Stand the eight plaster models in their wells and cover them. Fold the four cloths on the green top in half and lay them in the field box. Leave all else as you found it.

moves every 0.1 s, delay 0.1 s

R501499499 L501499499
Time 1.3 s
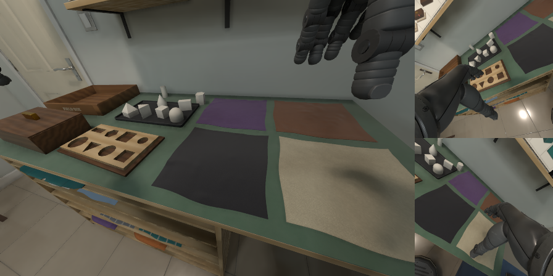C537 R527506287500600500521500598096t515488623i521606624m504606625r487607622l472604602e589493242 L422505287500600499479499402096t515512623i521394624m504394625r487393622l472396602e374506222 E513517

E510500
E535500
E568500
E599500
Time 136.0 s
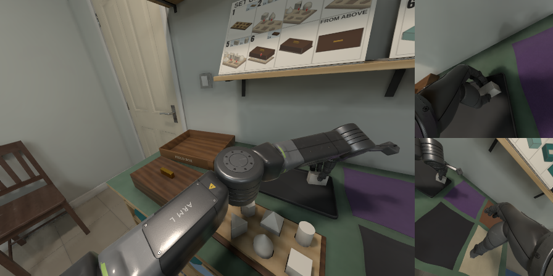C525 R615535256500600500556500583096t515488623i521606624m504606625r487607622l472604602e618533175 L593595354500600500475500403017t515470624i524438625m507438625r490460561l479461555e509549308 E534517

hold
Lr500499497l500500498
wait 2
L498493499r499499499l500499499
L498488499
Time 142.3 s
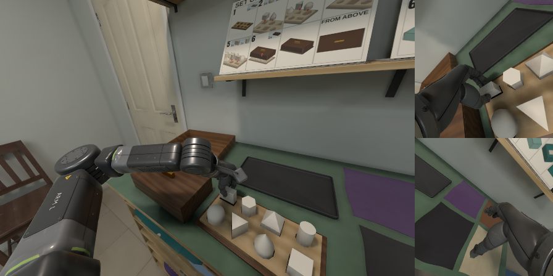C525 R615535256500600500556500583096t515488623i521606624m504606625r487607622l472604602e618533175 L507591337500600501439500420017t515470624i524438625m507438625r490457556l478458551e413548326 E534517

L499501499
L499501499
L500502499
L500502499
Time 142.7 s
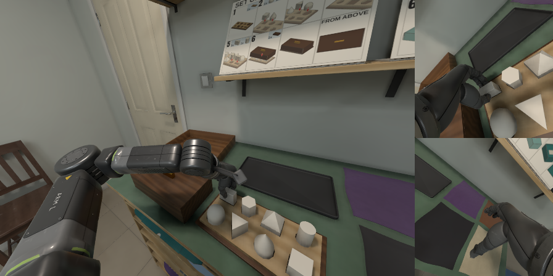C525 R615535256500600500556500583096t515488623i521606624m504606625r487607622l472604602e618533175 L507592337500600500439500420017t515470624i524438625m507438625r490457556l478458551e413548326 E534517

L499502500
L499501500
L499501499
L499501499
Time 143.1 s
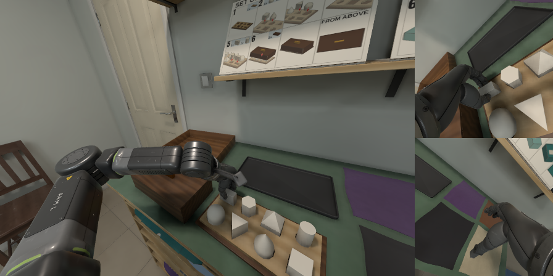C525 R615535256500600500556500583096t515488623i521606624m504606625r487607622l472604602e618533175 L507593337500600500439500420017t515470624i524438625m507438625r490457556l478458551e413549326 E534517

L499502499
L500502499
L500502499
L499501499
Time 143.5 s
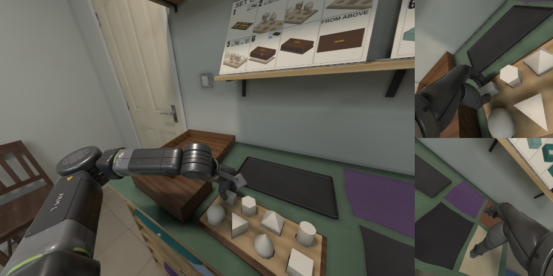C525 R615535256500600500556500583096t515488623i521606624m504606625r487607622l472604602e618533175 L507594337500600500439500420017t515470624i524438625m507438625r490457556l478458551e413549326 E534517

L499501499
hold
L499499499
hold
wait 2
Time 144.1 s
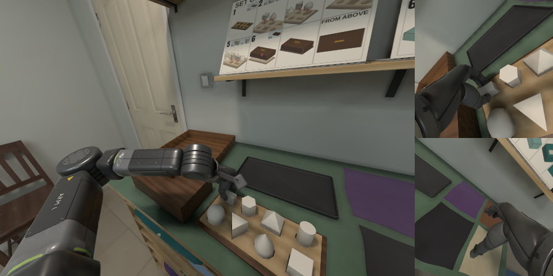C525 R615535256500600500556500583096t515488623i521606624m504606625r487607622l472604602e618533175 L507594337500600501439500420017t515470624i524438625m507438625r490457556l478458551e413549326 E534517

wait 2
Lt501488497i498506498m500506498
Lt500497499i500502499m500502499
Lt500501500i500499500m500499500
Lt500501500i501499500m500499500
Lt500502500i500498500m500498500
Lt500502500i500497500m500498500
Lt500506500i500493500m500493500r500501502l500501501
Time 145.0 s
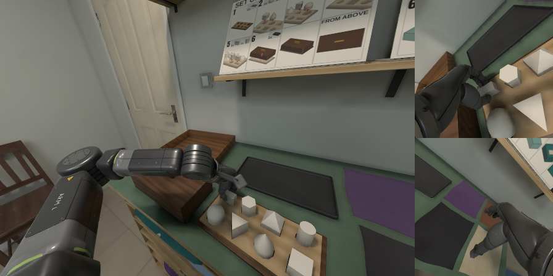C525 R615535256500600500556500583096t515488623i521606624m504606625r487607622l472604602e618533175 L507595337500600500439500420022t515473624i524436625m507436625r490457556l478458551e413549326 E534517

Lt500506500i500492500m500492500r500501504l501502503
Lr500502507l501502506
Lt500502500i499497500l500501504
Lr500501503
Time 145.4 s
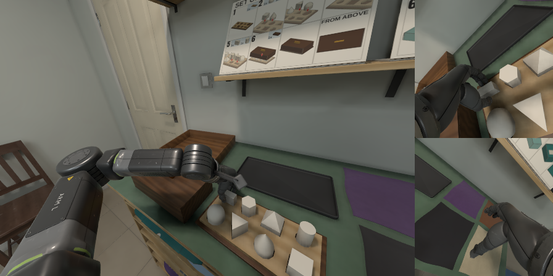C525 R615535256500600500556500583096t515488623i521606624m504606625r487607622l472604602e618533175 L507595337500600500439500420036t515479624i524428625m507428625r490459562l478460556e413549326 E534517

Lr500500502l500500502
Lr500500502
hold
Lr500500502l500500502
Lr500500502
L499497500
L499492500l501501501
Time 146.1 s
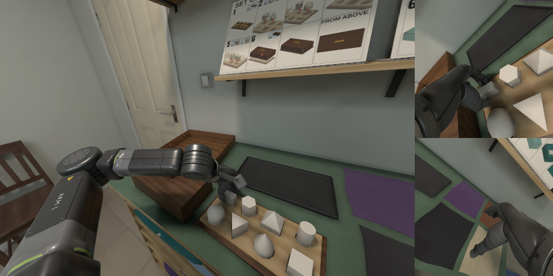C525 R615535256500600500556500583096t515488623i521606624m504606625r487607622l472604602e618533175 L507594337500600500439500420036t515479624i523428625m507428625r490460566l478460559e413549326 E534517

L499486499
L499481499
L499478499
L500474499
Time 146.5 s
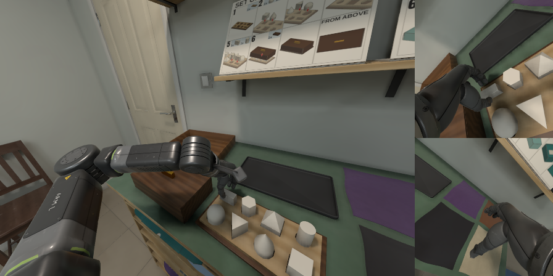C525 R615535256500600500556500583096t515488623i521606624m504606625r487607622l472604602e618533175 L507587337500600501439500420036t515479624i523428625m507428625r490460566l479461560e413547326 E534517

L499473499
L496474500
L490476503
L480478508
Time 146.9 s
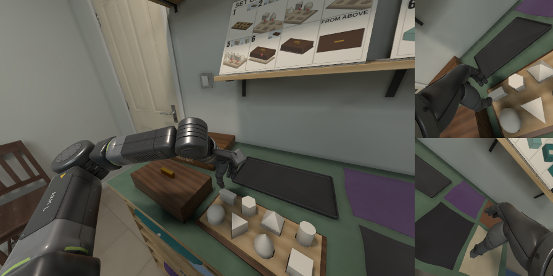C525 R615535256500600500556500583096t515488623i521606624m504606625r487607622l472604602e618533175 L505576338500600501439500421036t515479624i523428625m507428625r490460566l479461560e413544325 E534517

L471482512
L466489513
L466495513
L467498513
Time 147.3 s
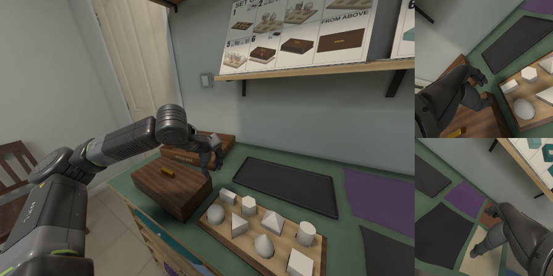C525 R615535256500600500556500583096t515488623i521606624m504606625r487607622l472604602e619533175 L492571343500600500439500421036t515479624i523428625m507428625r490460566l479461560e402547319 E534517

L468499513
L468499513
L468499513
L468499513
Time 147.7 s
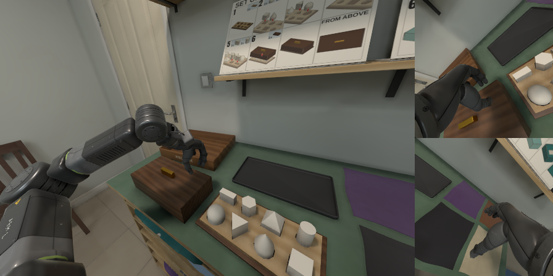C525 R615535256500600500556500583096t515488623i521606624m504606625r487607622l472604602e619533175 L478571349500600500439500421036t515479624i523428625m507428625r490460566l479461560e393552311 E534517

L468499512500499500500
L469499511
L471499511
L473500510
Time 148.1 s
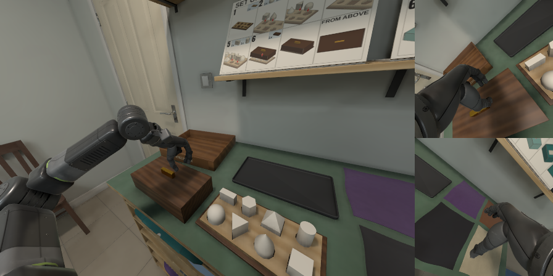C525 R615535256500600500556500583096t515488623i521606624m504606625r487607622l472604602e619533175 L465571354501600500440501420036t515479624i523428625m507428625r490460566l479461560e386556305 E534517

L474500510500499501500
L476499509
L479498508500499500500
L482499506
